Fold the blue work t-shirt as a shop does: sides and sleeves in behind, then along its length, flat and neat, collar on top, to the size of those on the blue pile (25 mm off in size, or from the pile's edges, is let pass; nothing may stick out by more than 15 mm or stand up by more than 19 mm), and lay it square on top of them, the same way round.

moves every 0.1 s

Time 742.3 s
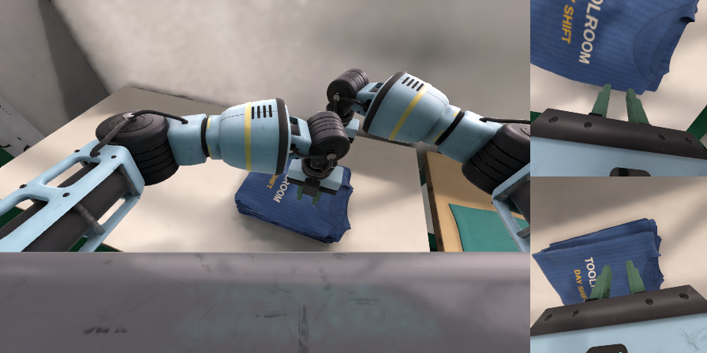C552 R548616362502600503594500465027e598558303 L529616321501600503594500465028e451557309 E500552

B489472500
B490476500
B492480499
B494484499
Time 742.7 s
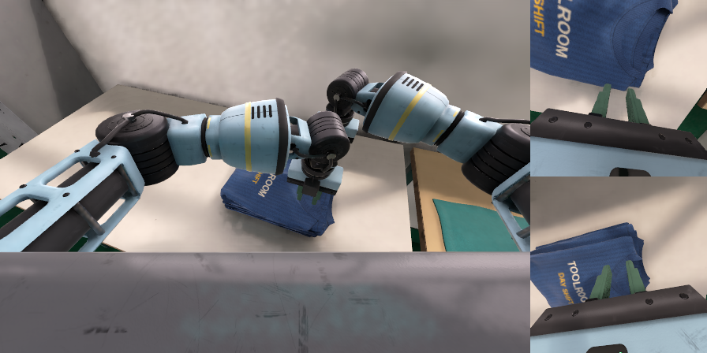C552 R548616362502600503594500465027e599558302 L529616321501600503594500465028e452557309 E500552

B496489500
B497494500
hold
hold
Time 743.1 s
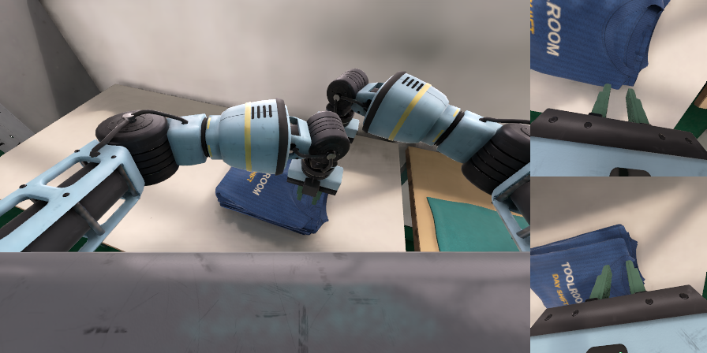C552 R548616362502600503594500465027e598558303 L529616321501600503594500465028e451557309 E500552

hold
hold
hold
hold
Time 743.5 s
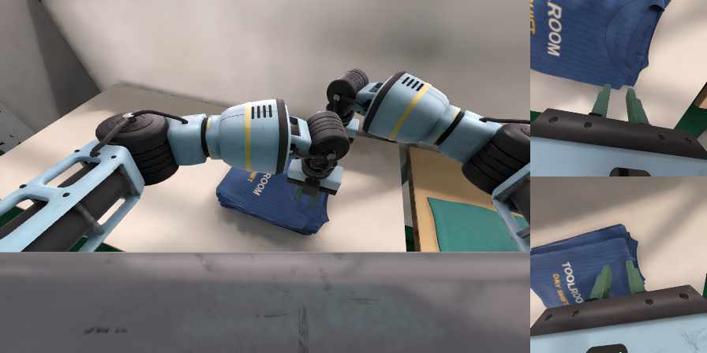C552 R548616362502600503594500465027e598558302 L529616321501600503594500465028e451557309 E500552

hold
R502510502499500500492 L500510498500500499491
R505519503499500501484 L501519495500500498482
R506524504499499501500 L501524494500499497500
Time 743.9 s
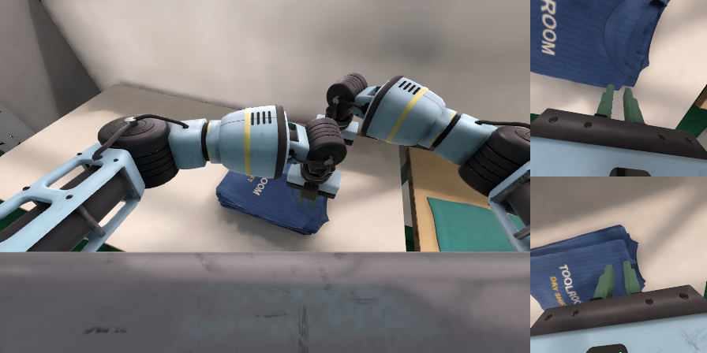C552 R549620363501600502594500465012e598560302 L529620320503600503594499465011e451559309 E500552

R507522504499500501489 L501522494500499497489
R506523504499500501500 L501522494500500498500
R505522503499500500500 L501522494499501498500
R503518502499500500500 L501519497
